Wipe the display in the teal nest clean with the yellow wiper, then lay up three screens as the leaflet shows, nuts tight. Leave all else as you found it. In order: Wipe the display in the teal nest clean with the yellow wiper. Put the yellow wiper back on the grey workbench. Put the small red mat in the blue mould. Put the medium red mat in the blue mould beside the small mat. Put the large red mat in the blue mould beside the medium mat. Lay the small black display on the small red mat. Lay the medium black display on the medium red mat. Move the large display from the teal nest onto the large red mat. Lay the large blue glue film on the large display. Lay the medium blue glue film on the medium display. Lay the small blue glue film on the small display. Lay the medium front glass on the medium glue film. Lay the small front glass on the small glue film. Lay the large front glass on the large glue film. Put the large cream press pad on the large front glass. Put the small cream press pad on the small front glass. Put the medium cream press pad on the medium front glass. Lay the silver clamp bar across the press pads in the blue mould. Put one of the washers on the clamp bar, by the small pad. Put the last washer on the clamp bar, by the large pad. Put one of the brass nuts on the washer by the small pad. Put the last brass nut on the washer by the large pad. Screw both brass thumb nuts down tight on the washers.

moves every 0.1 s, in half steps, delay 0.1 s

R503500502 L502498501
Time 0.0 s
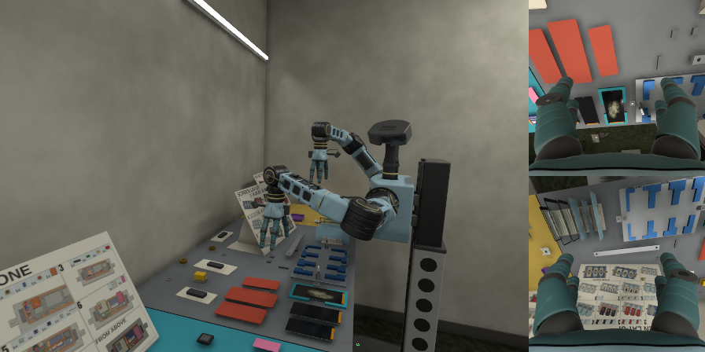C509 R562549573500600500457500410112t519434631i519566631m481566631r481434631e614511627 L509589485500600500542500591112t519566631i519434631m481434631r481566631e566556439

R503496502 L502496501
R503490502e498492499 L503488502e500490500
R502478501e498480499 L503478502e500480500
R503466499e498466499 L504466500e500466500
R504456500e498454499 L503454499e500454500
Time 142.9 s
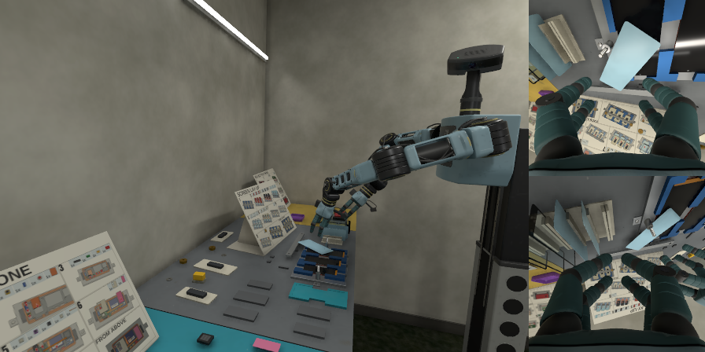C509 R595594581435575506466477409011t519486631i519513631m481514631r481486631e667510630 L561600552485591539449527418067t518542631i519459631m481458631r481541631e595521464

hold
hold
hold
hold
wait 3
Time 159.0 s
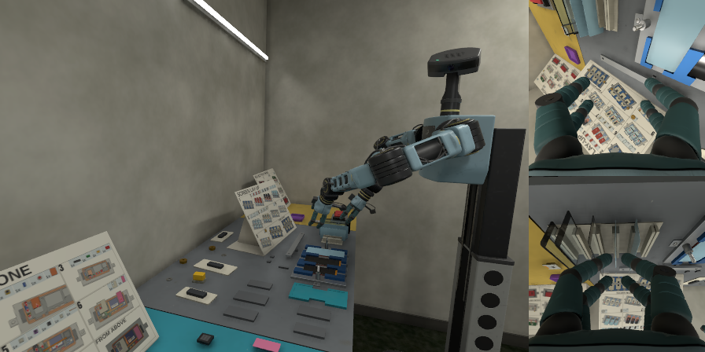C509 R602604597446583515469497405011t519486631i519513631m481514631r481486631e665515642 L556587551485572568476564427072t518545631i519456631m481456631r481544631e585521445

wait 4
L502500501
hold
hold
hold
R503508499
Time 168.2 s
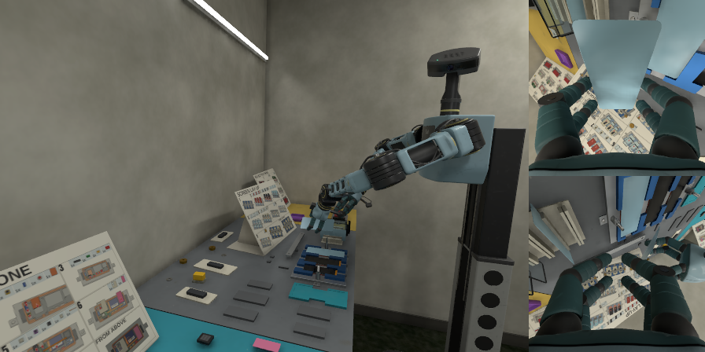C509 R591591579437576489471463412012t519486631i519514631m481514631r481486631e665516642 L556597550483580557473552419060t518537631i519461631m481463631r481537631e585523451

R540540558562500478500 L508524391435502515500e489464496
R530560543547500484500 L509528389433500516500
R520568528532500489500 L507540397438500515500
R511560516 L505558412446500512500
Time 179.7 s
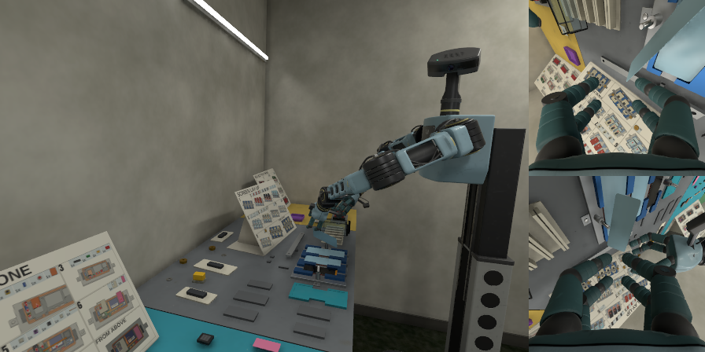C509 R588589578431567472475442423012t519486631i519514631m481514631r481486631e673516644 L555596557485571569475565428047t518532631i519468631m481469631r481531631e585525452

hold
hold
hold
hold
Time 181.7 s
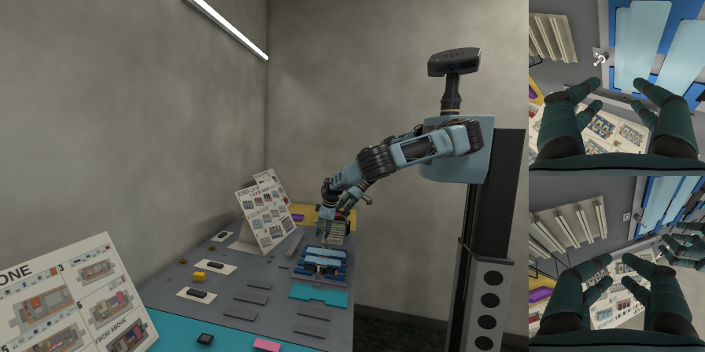C509 R593590586436575484472458414012t519486631i519514631m481514631r481486631e675513644 L566604545494598519474517405043t518529631i519470631m481471631r481530631e582520465

L539536477450506491500
L532548482462504494500e513516568
L522550487474502496500
L512542491
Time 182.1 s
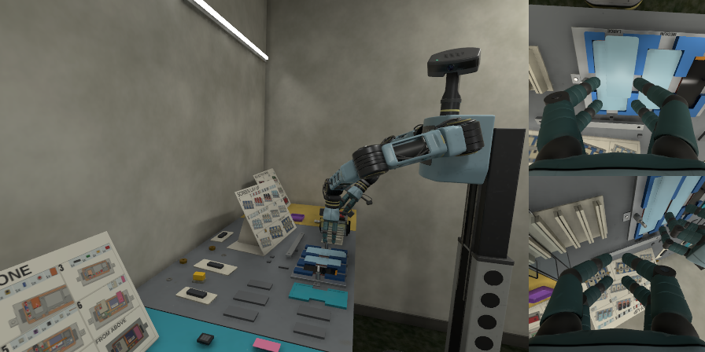C509 R593590586436575484472458414012t519486631i519514631m481514631r481486631e675513644 L572611541499600495471495404043t518529631i519470631m481471631r481530631e583522476

L505528496
hold
hold
hold
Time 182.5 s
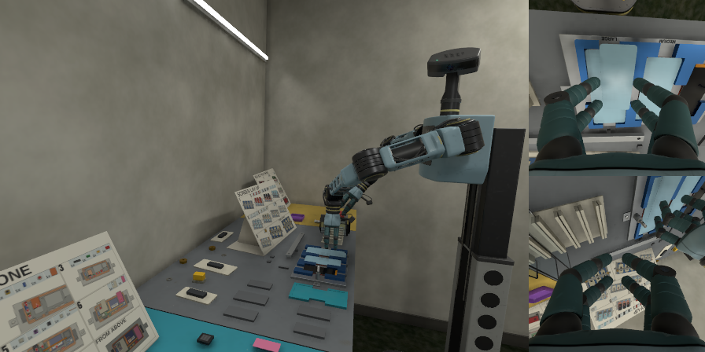C509 R593590586436575484472457414012t519486631i519514631m481514631r481486631e675513644 L572615541499600492471492405043t518529631i519470631m481471631r481530631e584524478

hold
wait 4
L502508497500502500500
L502518497500504500500
L503528495500506500500
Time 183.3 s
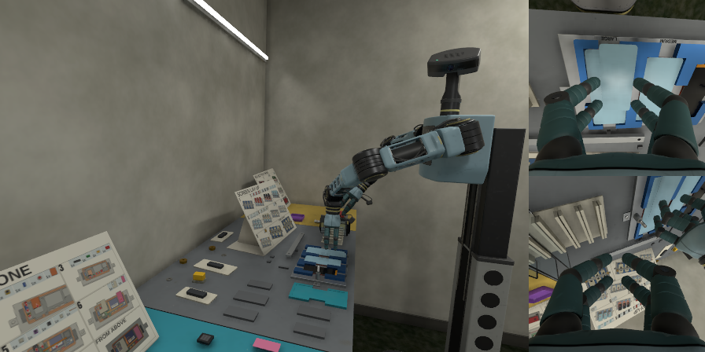C509 R593590586436575484472457414012t519486631i519514631m481514631r481486631e675513644 L572616541499600492470492405043t518529631i519470631m481471631r481530631e585524479

L503530495
L503526495
L502518497
L501510498
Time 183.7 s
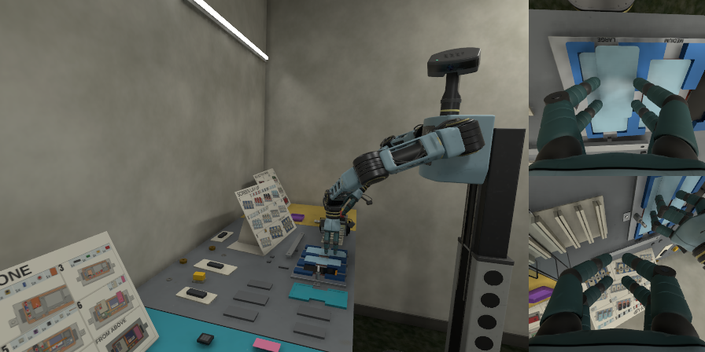C509 R593590586436575484472457414012t519486631i519514631m481514631r481486631e675513644 L572621540499600492469492405043t518529631i519470631m481471631r481530631e586527480

hold
hold
L502500497
hold
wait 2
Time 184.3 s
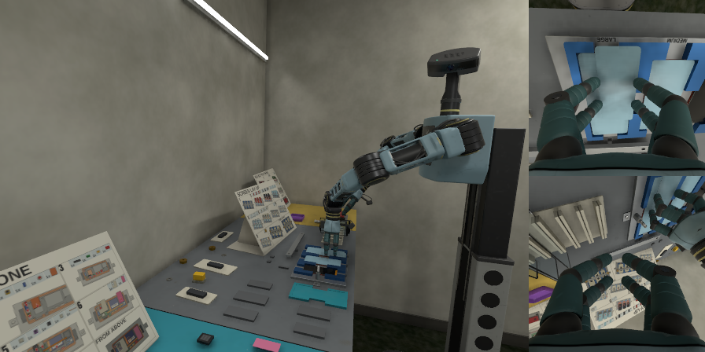C509 R593590586436575484472457414012t519486631i519514631m481514631r481486631e675513644 L573621540499600492469492405043t518529631i519470631m481471631r481530631e586527480

hold
hold
L501500498
L501502498
L501504498
L502504497
L502504497
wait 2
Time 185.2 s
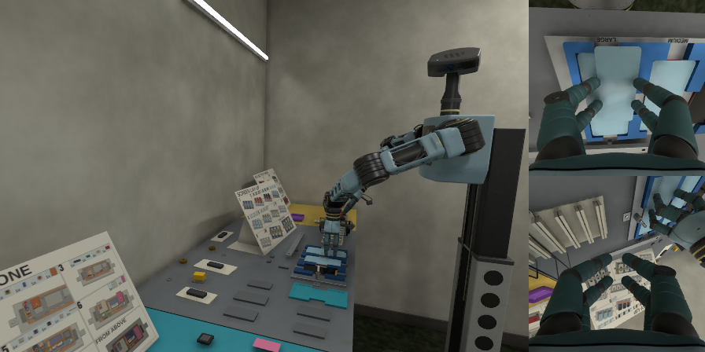C509 R593590586436575484472457414012t519486631i519514631m481514631r481486631e675513644 L573622540499600493469493405042t518529631i519471631m481471631r481530631e586528480

Lt500501500
Lm500499501
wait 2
Lt500498500i500503500m500503500r500496499
L500502496i500504499
Lr500496499
L500502496t500498500i500503500m500504500r500497500
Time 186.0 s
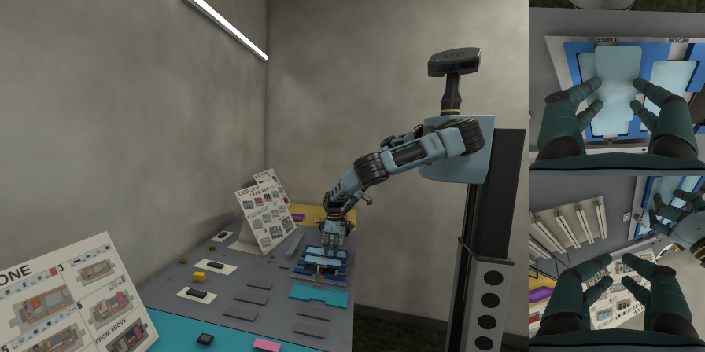C509 R593590586436575484472457414012t519486631i519514631m481514631r481486631e675513644 L573622540499600493469493405039t518528631i519474630m481472631r481527631e586528480

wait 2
Lt500498500i500502500m500503500r500497500
Lr500498500
L501504498i500501500m500501500
hold
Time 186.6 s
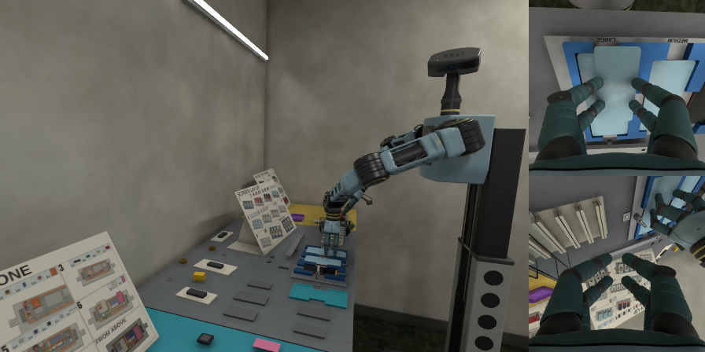C509 R593590586436575484472457414012t519486631i519514631m481514631r481486631e675513644 L572622540499600492469492405035t518526631i519475631m481475631r481526631e586528480

Lr500499500
hold
Lm500499500
Lt500501500
Li500499500
hold
L502502497t500499500i500501500m500501500r500498500
Lr500497500
Li500502500m500502500
hold
Lr500497499
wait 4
L502504497
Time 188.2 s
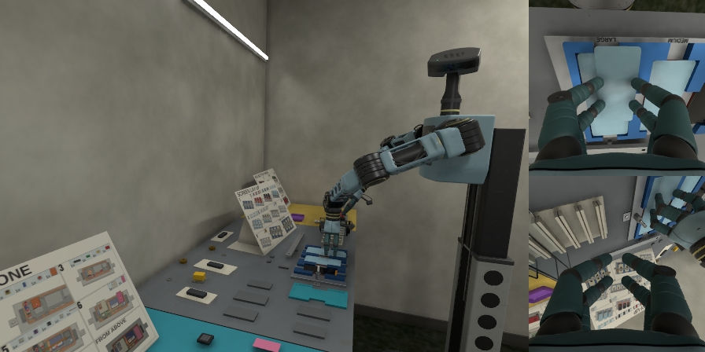C509 R593590586436575484472457414012t519486631i519514631m481514631r481486631e675513644 L572622540499600493469492405035t518526631i519475631m481475631r481526631e586528480

hold
hold
hold
L502502497
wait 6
L502504497
hold
hold
hold
L501496498
L502494497
L501486498
L501480498
L501478498
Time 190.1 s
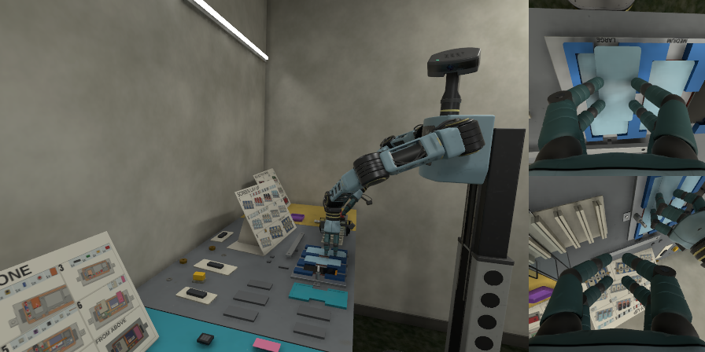C509 R593590586436575484472457414012t519486631i519514631m481514631r481486631e675513644 L572621540499600492469492405035t518526631i519475631m481475631r481526631e586527479

L502480497
L501486498
hold
hold
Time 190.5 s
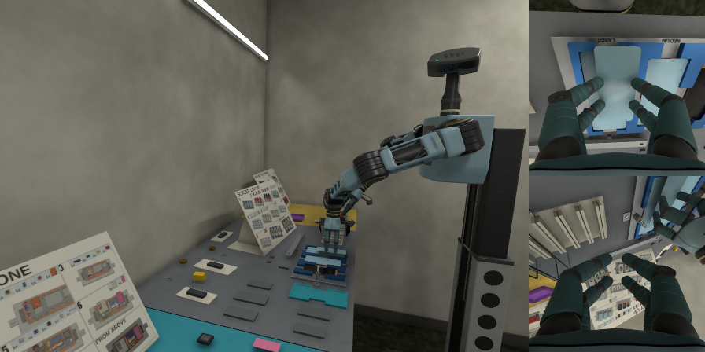C509 R593590586436575484472457414012t519486631i519514631m481514631r481486631e675513645 L572618540499600492469492405035t518526631i519475631m481475631r481526631e585526478

hold
L494498483501500498500
L486500469
L475500448504500498500
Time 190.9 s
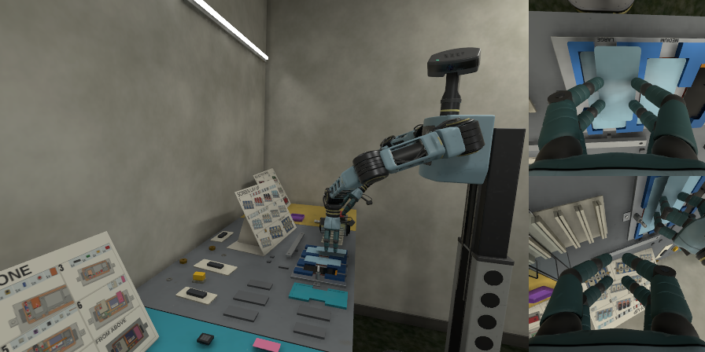C509 R593590586436575484472457414012t519486631i519514631m481514631r481486631e675513644 L572618539499600493469493405035t518526631i519475631m481475631r481526631e585525477

L469502435504500498500
L465502426504500498500
L462502422504500498500
L463502420504500498500e494486439
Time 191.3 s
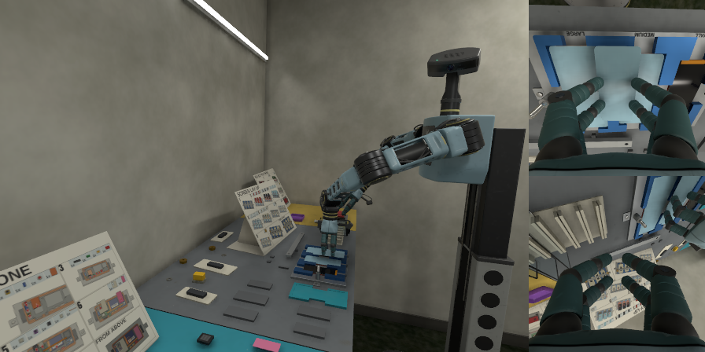C509 R593590586436575484472457414012t519486631i519514631m481514631r481486631e675513645 L566618528500600495468495405035t518526631i519475631m481475631r481526631e583524467

L462500419504500498500
L463500420502500497500
L461500421502500497500
L462502422505500496500
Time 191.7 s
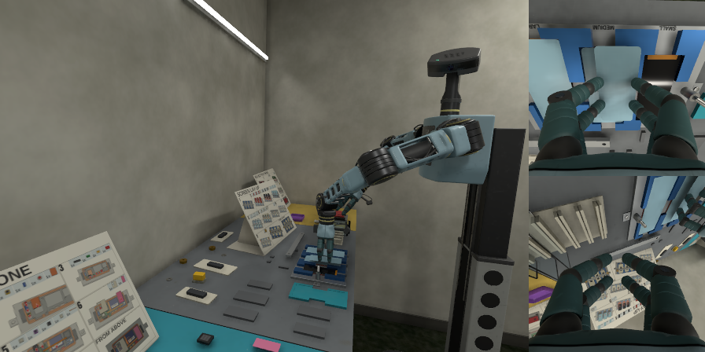C509 R593590586436575484472457414012t519486631i519514631m481514631r481486631e675513644 L560619515502600497468498405035t518526631i519475631m481475631r481526631e583522457

L463502425
L470502436
L479500453501500498500
L488500472
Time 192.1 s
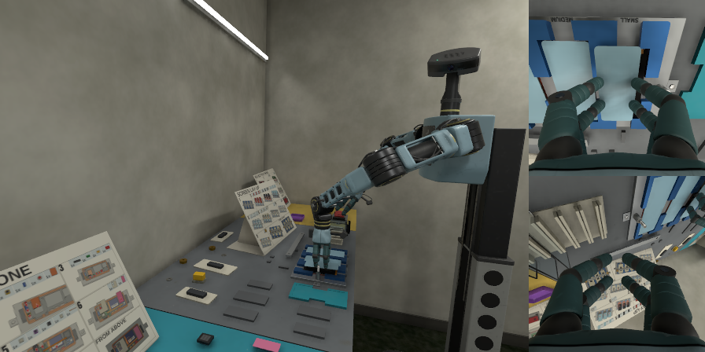C509 R593590586436575484472458414012t519486631i519514631m481514631r481486631e675513645 L554619505504600499468500405035t518526631i519475631m481475631r481526631e584522450

hold
hold
L501498498
hold
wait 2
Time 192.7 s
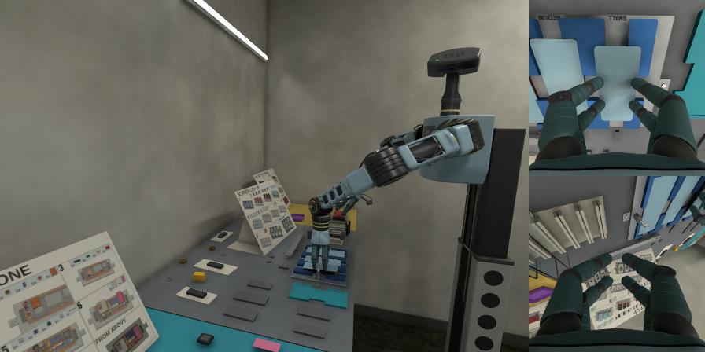C509 R593590586436575484472458414012t519486631i519514631m481514631r481486631e675513645 L554619503504600499468500405035t518526631i519475631m481475631r481526631e585522449

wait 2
L501508498502500501500
L502514497
L502516497
L503512499502500501500
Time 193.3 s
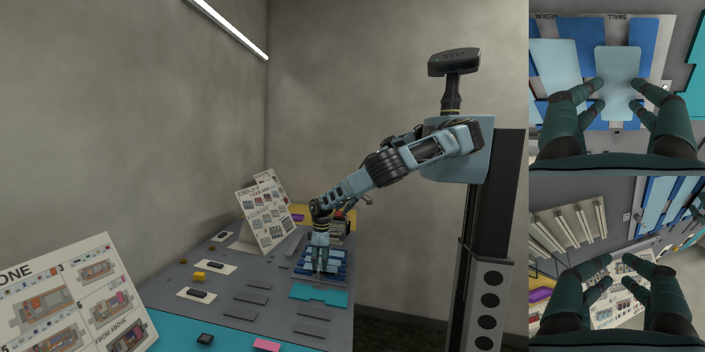C509 R593590586436575484472458414012t519486631i519514631m481514631r481486631e675513645 L554621503504600499468500405035t518526631i519475631m481475631r481526631e585523449

L502506501
L501504503
L499502502
L497502501
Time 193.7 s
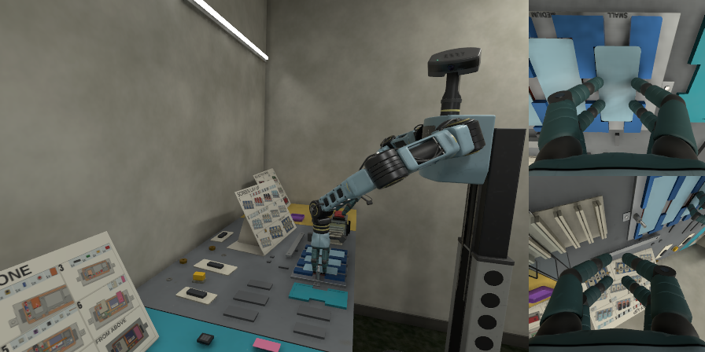C509 R593590586436575484472458414012t519486631i519514631m481514631r481486631e675513644 L554622503503600500469501405036t518526631i519475631m481475631r481526631e585523449

hold
L498502499502500501500
L498502499502500504500
hold
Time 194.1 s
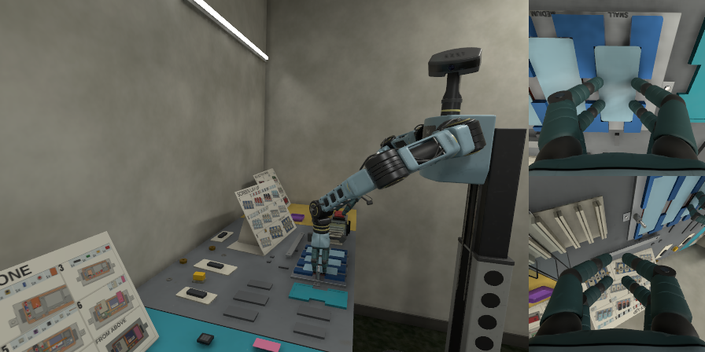C509 R593590586436575484472458414012t519486631i519514631m481514631r481486631e675513644 L554622503503600500469501405035t518526631i519475631m481475631r481526631e585523449

L500502500502500504500
hold
hold
L500502500501502503500
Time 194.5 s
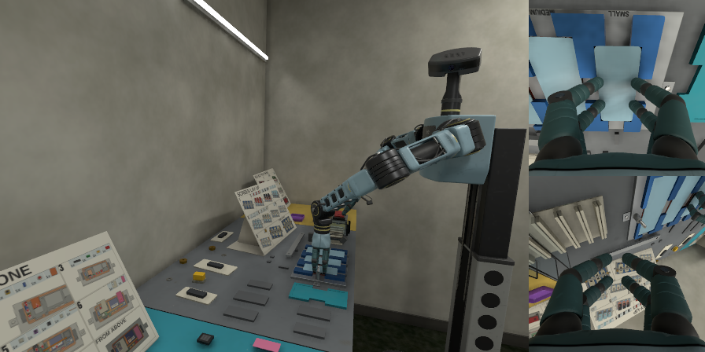C509 R593590586436575484472458414012t519486631i519514631m481514631r481486631e675513644 L554622503501600501469501405035t518526631i519475631m481475631r481526631e585523449

hold
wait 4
L501500498500500500500
hold
hold
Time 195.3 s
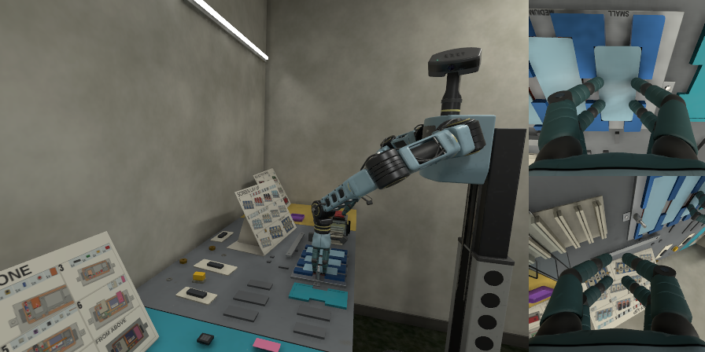C509 R593590586436575484472458414012t519486631i519514631m481514631r481486631e675513644 L554622503500600500469500405035t518526631i519475631m481475631r481526631e585523449

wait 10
Li500500499m500500499r500499500
Lt500502500i500497500m500497500r500502500
Lt500504500i500495500m500495500r500504500
Lt500505500r500505500
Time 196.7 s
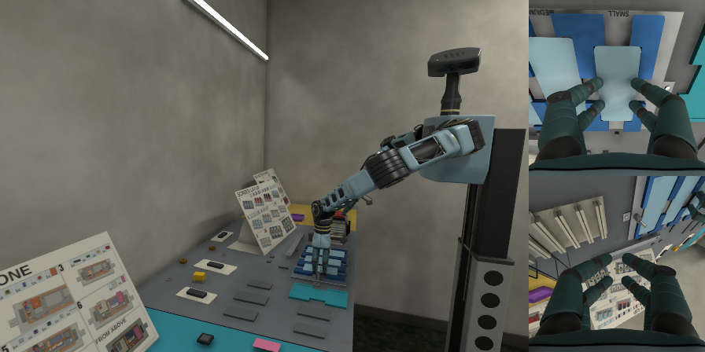C509 R593590586436575484472458414012t519486631i519514631m481514631r481486631e675513644 L554622503500600500469500405036t518526631i519474631m481474631r481526631e585523448

Lt500505501i500494501m500495501r500505501
Lt500506501i500494501m500494501r500504501
Lt500507501i500493501m500493501r500503501
Li500493500
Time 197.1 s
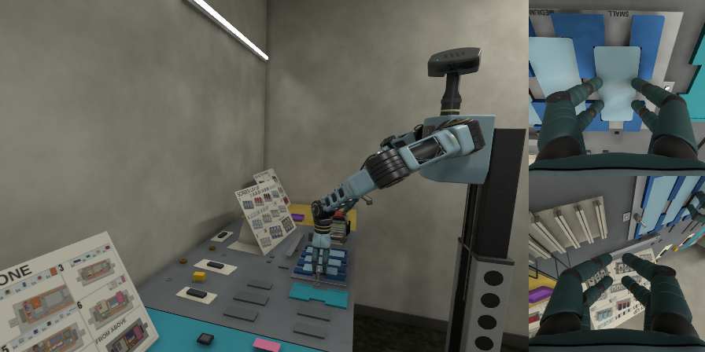C509 R593590586436575484472458414012t519486631i519514631m481514631r481486631e675513644 L554621503500600500469501405044t518530631i519470631m481471631r481531631e585523448

Lt501504501m500495500r500502500
Li500499500
Lt500499500i500504500m500503500r500496500
Lt500497499m500506499r500495499
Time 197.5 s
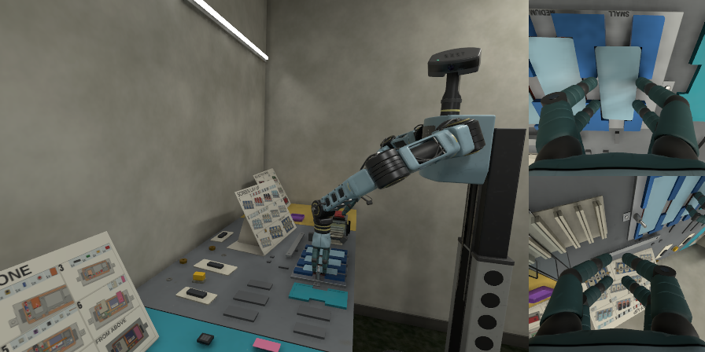C509 R593590586436575484472457414012t519486631i519514631m481514631r481486631e675513644 L554621504500600500469500405049t519533631i519467631m481467631r481531631e585523448

hold
Li500503499
Lt500498500m500502500
Li500502500r500499500
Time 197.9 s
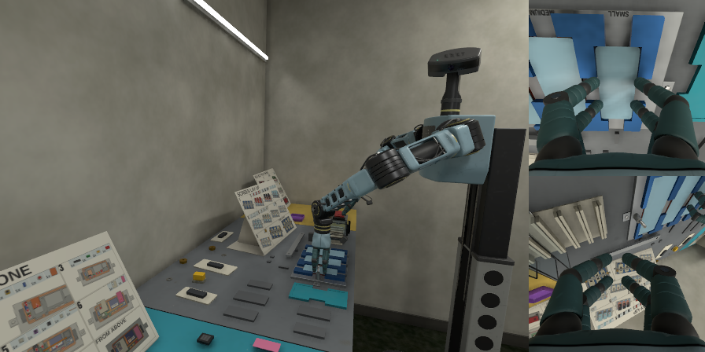C509 R593590586436575484472458414012t519486631i519514631m481514631r481486631e675513644 L554622503500600500469500405042t519530630i519471630m481472630r481528631e585523448

Lm500500501r500501500
Lm500499500
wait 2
R507502509505500499500 L500488500502500501500t500500501i500499500
R514506520512500495500 L500472500
R528514540526500492500 L498440499
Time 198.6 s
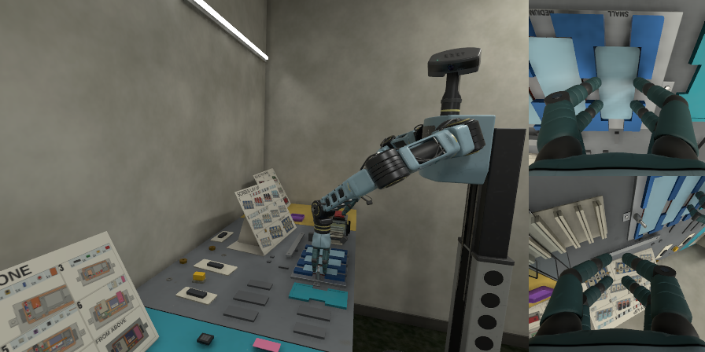C509 R594590587436575485471459413012t519486631i519514631m481514631r481486631e675513645 L553621503500600501469501405041t519529631i519472631m481472630r481528631e585522448

R542522559537500489500 L501412498506500501500t500506500i500494501m500493501r500507501
R551530574545500487500 L504390498520498502500t500515499i500485500m500484500r500516500
R554536581547500484500 L504382500533496503500
R545544569541502485500 L505396519544494505500m500490500
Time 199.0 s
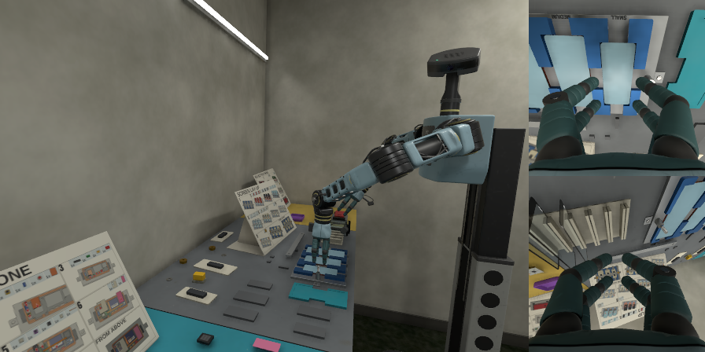C509 R600594597441580500470478407012t519486631i519514631m481514631r481486631e679512645 L553607503499600506470506405060t519539631i519463631m481462631r481538631e587515438

R535550551532502489500 L506418541548492505500t500503500m500496500r500504500e524476444
R521546531 L507444574548492505500i500498500
R511536516509500496500 L509462603545492506500
R506522506 L511472623544494505500
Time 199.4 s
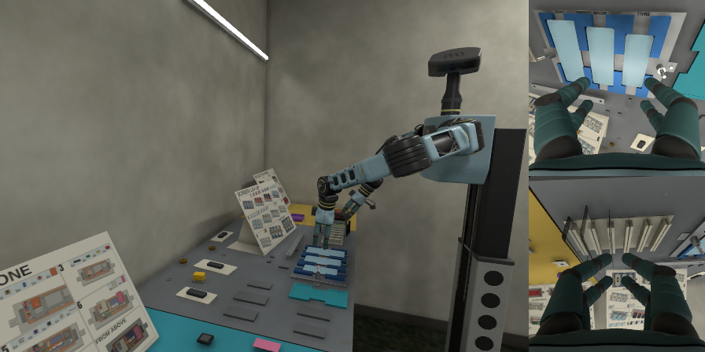C509 R605602605445583514469495405012t519486631i519514631m481514631r481486631e678514645 L554594514494594534473531409072t519544631i519456631m481456631r481544631e589513432

R503510502503500499500 L512476630544494505500
L513478631545494506500
L513480628545492506500e487530546
L513482617541494506500e489530547
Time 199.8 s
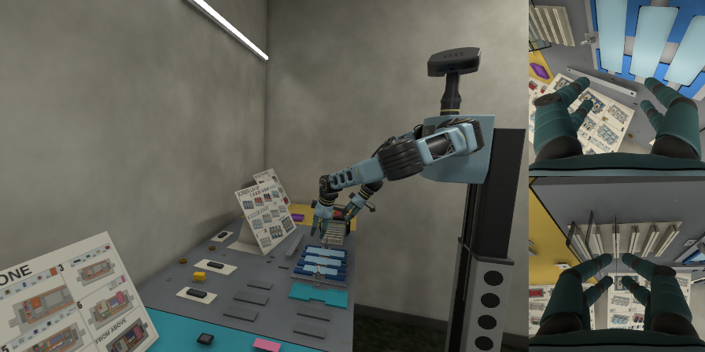C509 R605604606446583515469496405012t519486631i519514631m481514631r481486631e677515644 L555591532491585552475548416072t519544631i519456631m481456631r481544631e587517438

R501500498 L511484599535494504500e491526543
L509488575527496505500e494522534
L509490552519496504500
L506494529512498503500
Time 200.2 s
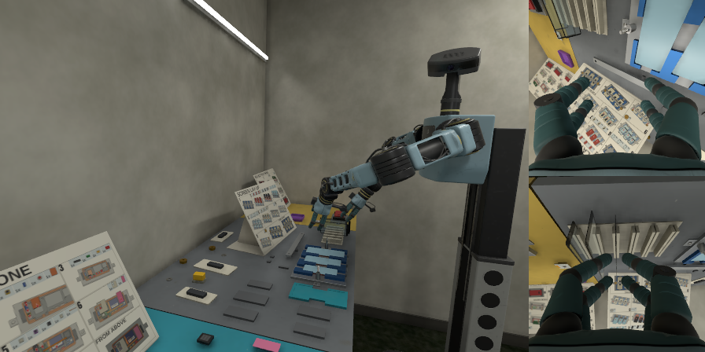C509 R605604606446583515469497405012t519486631i519514631m481514631r481486631e677515644 L556588548487574566476562425072t519544631i519456631m481456631r481544631e586521444

hold
hold
hold
hold
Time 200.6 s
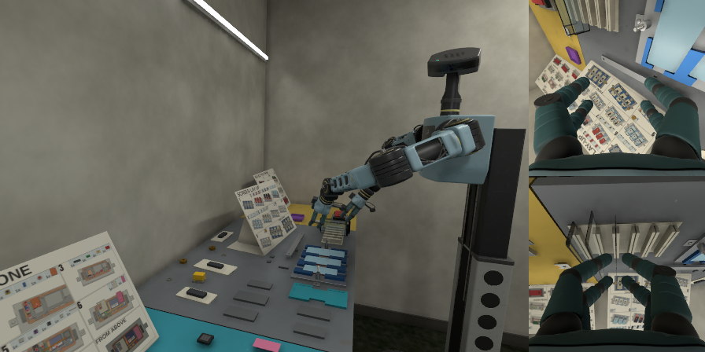C509 R605604606446583515469497405012t519486631i519514631m481514631r481486631e677515644 L556587551486572568476564427072t519544631i519456631m481456631r481544631e586521444

R501508498
R501518498
R501532498
R503542499e476516493
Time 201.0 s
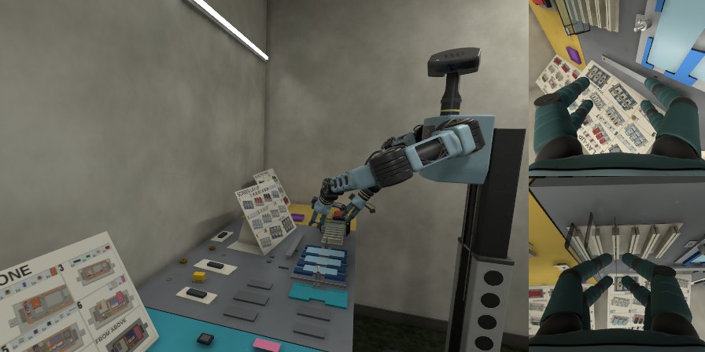C509 R605607606446583515468497405012t519486631i519514631m481514631r481486631e676516644 L556587551486572568476565428072t519544631i519456631m481456631r481544631e586522444

R503546499
R501544498
R501538498
R504528498t500504500i500494499m500496500r500505500
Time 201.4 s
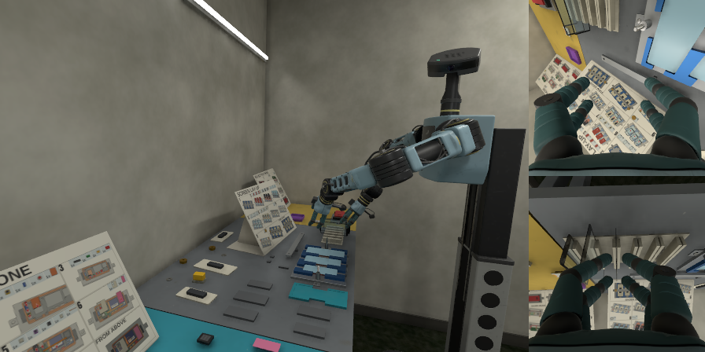C509 R605613605446583515469497405011t519488630i519514631m481514631r481486631e672519643 L556587551486572568476565428072t519544631i519456631m481456631r481544631e586522444

R502518501
Rt500503501i500495500m500496500
Rt500504500i500496500m500496500r500505500
Rt500504500i500496500m500496500r500505500
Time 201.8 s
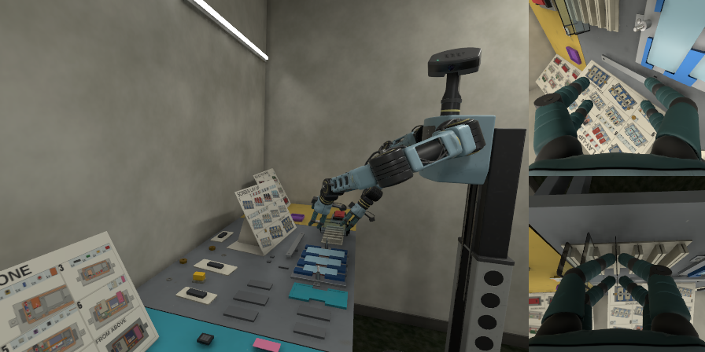C509 R605616606446583515468497405000t519492631i519509631m481510631r481491631e672521642 L556587551486572568476565428072t519544631i519456631m481456631r481544631e586522444

Rt500504500i500495500m500496500
Rt500501500i500499500m500501500r500501500
Rt500503498i500495497m500495498r500505497
Rt500506497i500490495m500490496r500510495
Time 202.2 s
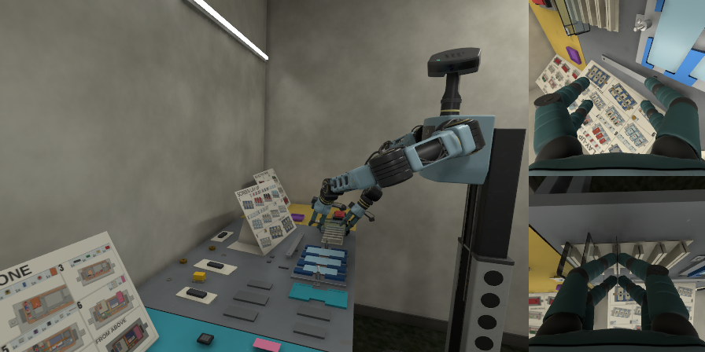C509 R605616606446583515468497405000t519494631i519508631m481509631r481494631e672520642 L556587551486572568476565428072t519544631i519456631m481456631r481544631e586522444

Rm500491496r500508496
Ri500491496
hold
R503498499
R503486499
R503468499
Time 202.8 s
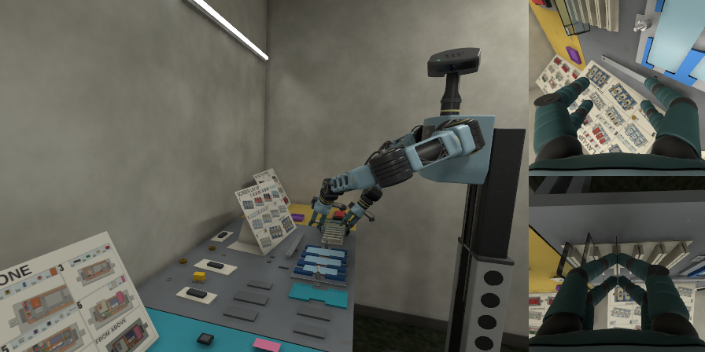C509 R605616606446583515469497405000t519494631i519507631m481507631r481494631e672520642 L556587551486572568476565428072t519544631i519456631m481456631r481544631e586522444

R501442498
R499418497
R497400494497500501500
R492394486493500500500t500506497i500489495m500491496r500509496
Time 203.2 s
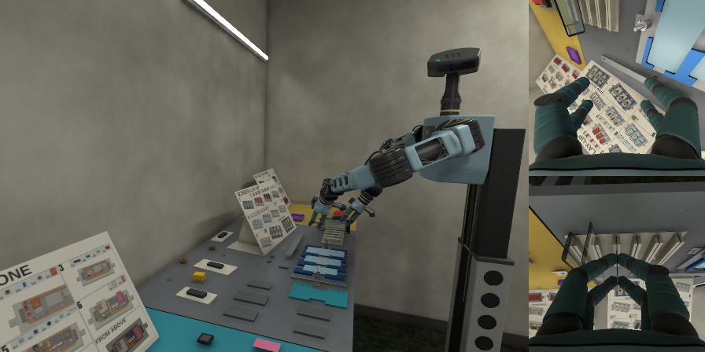C509 R605606606446583515468497405000t519494631i519507631m481507631r481494631e677515644 L556587551486572568476565428072t519544631i519456631m481456631r481544631e586522444

R475412464483500506500t500507496i500488494m500489495r500511495
R458440438471500511500e483484502
R438468412456500516500i500488494
R428488395448500518500
